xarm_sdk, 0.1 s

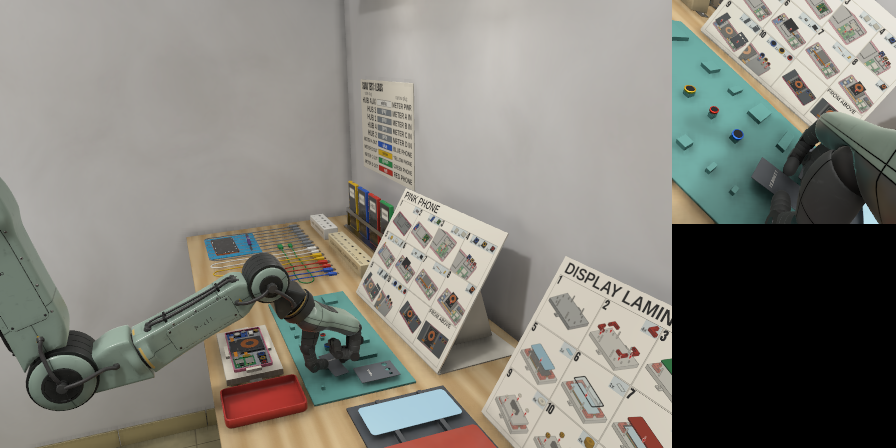R 574 227 17, 3 1 -100, 89 46 3, 11, tips 23 34 129, 24 77 131, 8 52 79, -13 49 71. Camera 619 -724 603, -3 96 -29, 100 1 -5
arm.set_servo_cartesian([573.7, 226.9, 17.0, 178.3, 0.1, 117.4])
arm.set_gripper_position(81)
arm.move_thumb(22.6, 34.3, 128.8)
arm.move_index(23.6, 76.5, 130.8)
arm.move_middle(7.7, 52.4, 79.1)
arm.move_ring(-13.4, 49.4, 70.8)

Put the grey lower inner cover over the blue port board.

arm.set_servo_cartesian([572.5, 227.8, 20.9, 178.3, 0.1, 118.5])
arm.set_gripper_position(0)
arm.move_thumb(22.5, 37.5, 127.4)
arm.move_index(24.4, 72.0, 128.7)
arm.move_middle(7.7, 52.9, 78.3)
arm.move_ring(-13.3, 49.8, 70.0)
